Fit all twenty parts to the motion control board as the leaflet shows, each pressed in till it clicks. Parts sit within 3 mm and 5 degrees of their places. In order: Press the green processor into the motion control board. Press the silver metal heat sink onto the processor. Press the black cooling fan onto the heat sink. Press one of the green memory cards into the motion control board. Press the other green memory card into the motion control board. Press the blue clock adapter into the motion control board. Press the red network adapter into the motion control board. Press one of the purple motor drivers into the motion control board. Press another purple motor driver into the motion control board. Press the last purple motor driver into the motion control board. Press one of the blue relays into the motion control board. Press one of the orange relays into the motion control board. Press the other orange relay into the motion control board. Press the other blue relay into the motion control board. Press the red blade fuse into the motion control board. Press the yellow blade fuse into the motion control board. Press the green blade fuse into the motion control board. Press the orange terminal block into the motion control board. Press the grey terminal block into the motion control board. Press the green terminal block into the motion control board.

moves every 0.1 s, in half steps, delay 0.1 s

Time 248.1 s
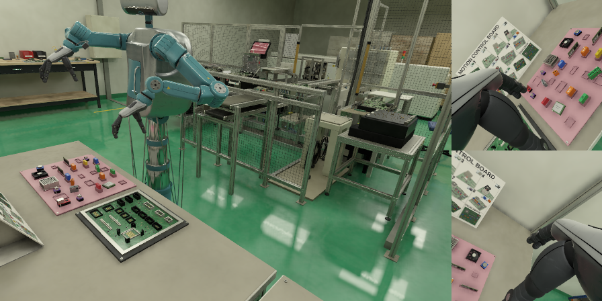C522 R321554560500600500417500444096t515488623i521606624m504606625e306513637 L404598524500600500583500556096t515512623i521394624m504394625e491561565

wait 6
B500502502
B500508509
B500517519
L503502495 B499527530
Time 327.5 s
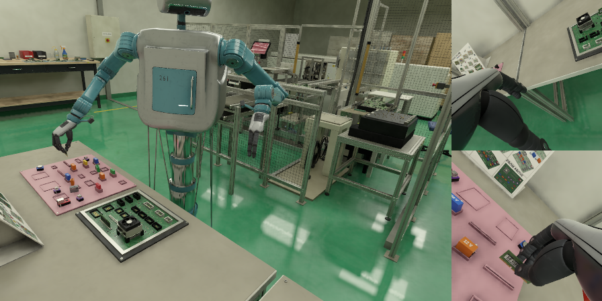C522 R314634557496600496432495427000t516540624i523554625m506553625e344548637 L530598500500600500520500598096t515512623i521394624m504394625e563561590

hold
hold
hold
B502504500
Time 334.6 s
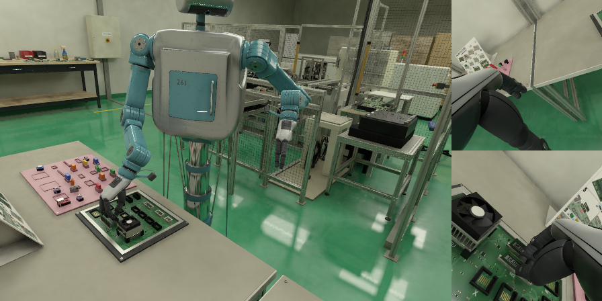C522 R410648452496600496433494426000t514541623i521553625m505553625e403586540 L552598480500600500520500598096t515512623i521394624m504394625e585561569

R497534505
R498530507
R497520505
R497508505
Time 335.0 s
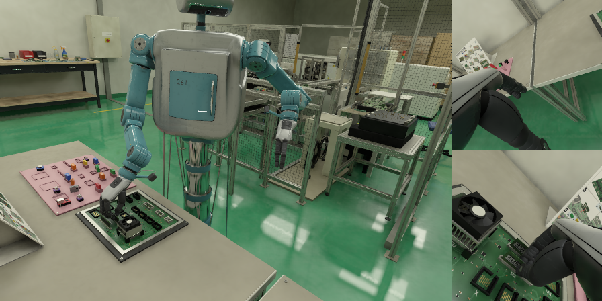C522 R410649452496600495433493426000t514541623i518552624m507552624e403586539 L552598480500600500520500598096t515512623i521394624m504394625e585561569

R497498503
R497492503
R498492501
R498492501
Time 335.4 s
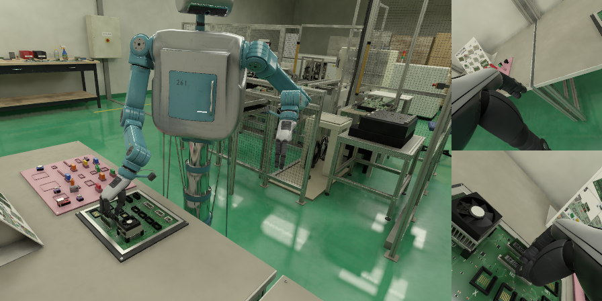C522 R410648452496600497433495426000t515540623i518552624m507552625e402587540 L552598479500600500520500598096t515512623i521394624m504394625e585561569

hold
hold
R497500499
R497502499t503525488i502488494m498487493
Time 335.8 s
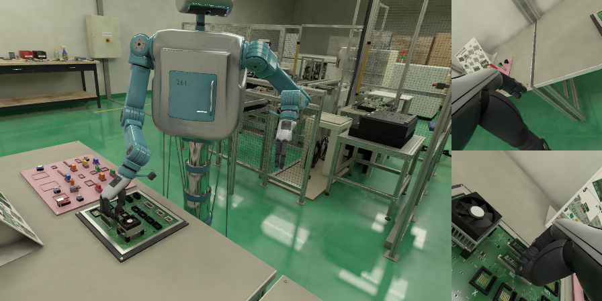C522 R410648452496600497433495426000t515540623i518552624m507552625e402587540 L552598479500600500520500598096t515512623i521394624m504394625e585561569

R496502501t501509497i501496498m499496498
Rt500499500i499501500m499500500
Ri498502500m499501500
Rt500499500i499502500m500501500
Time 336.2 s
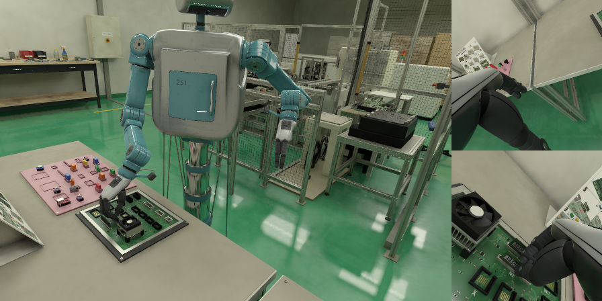C522 R410648452496600497433495426000t515539624i519553625m508554626e403586540 L552598480500600500520500598096t515512623i521394624m504394625e585561569

Rt500499499i499503500m500502499
Rt500495500i500506501m500507500
Rt500494500i501506501
Rt500496501i503505501
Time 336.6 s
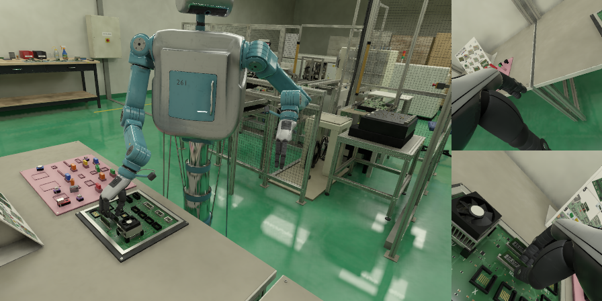C522 R410648452496600497433495426006t515535624i519556625m507556625e403587540 L552598480500600500520500598096t515512623i521394624m504394625e585561569

Ri504503501m500505501
R497498497i503502500m499505501
R497482497i502501500m499506501
R497462497m499507502
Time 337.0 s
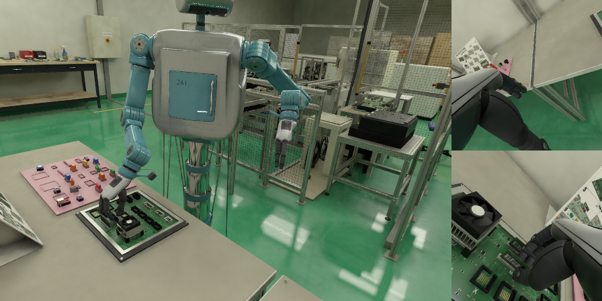C522 R410648452496600497433495426012t515532624i523560625m506558624e403587540 L552598480500600500520500598096t515512623i521394624m504394625e585561569

R499444498e484498501
R502438499m500499500e480496498
R502446499e479492494
R500462500e478490490
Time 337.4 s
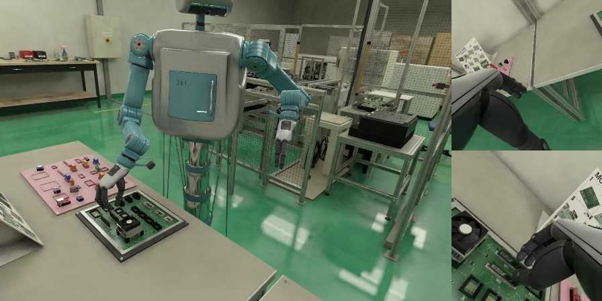C522 R409638452496600496433495426015t515532624i523560625m506563626e400586540 L552598480500600500520500598096t515512623i521394624m504394625e585561569

R500480500e483494493
hold
hold
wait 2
B499499500
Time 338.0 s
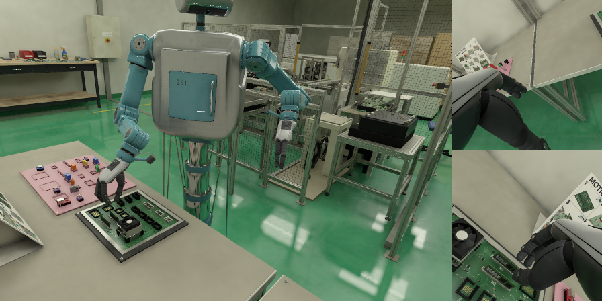C522 R409632452496600497433495426014t515532624i523560625m506561625e396585539 L552598480500600500520500598096t515512623i521394624m504394625e585561569

B492495500
B479489500
B465482500
B457478500
